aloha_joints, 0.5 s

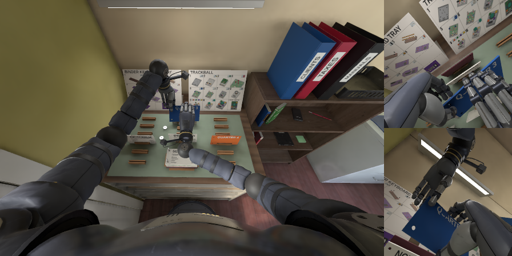R joints 25 6 -64 83 -74 -62 98, 596 44 196, 87 2 -49, 49 -4 87, 89, tips 15 -10 124, 21 92 125, 4 96 126, -13 90 121, -28 89 109. L joints 54 10 -36 72 33 -102 31, 608 107 223, -44 -3 -90, -90 1 44, 21, tips 15 -29 124, 21 -65 126, 5 -65 125, -13 -65 122, -27 -67 109. Torso joints 865. Base. Head 0 54. Camera 123 0 716, 58 0 -81, 0 -100 0
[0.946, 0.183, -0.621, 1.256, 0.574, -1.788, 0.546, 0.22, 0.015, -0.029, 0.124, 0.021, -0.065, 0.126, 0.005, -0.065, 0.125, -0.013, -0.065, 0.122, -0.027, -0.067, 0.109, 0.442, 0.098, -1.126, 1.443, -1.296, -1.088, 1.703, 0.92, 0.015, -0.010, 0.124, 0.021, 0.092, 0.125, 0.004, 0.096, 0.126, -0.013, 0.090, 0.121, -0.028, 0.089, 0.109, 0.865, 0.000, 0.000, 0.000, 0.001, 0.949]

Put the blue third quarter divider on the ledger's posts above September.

[1.012, 0.258, -0.696, 1.279, 0.660, -1.749, 0.576, 0.21, 0.015, -0.029, 0.124, 0.020, -0.065, 0.125, 0.004, -0.065, 0.125, -0.013, -0.065, 0.122, -0.027, -0.067, 0.109, 0.426, 0.100, -1.116, 1.486, -1.249, -1.088, 1.639, 0.77, 0.016, -0.005, 0.125, 0.020, 0.088, 0.125, 0.004, 0.095, 0.126, -0.013, 0.090, 0.121, -0.028, 0.089, 0.109, 0.864, 0.000, 0.000, 0.000, 0.002, 0.949]
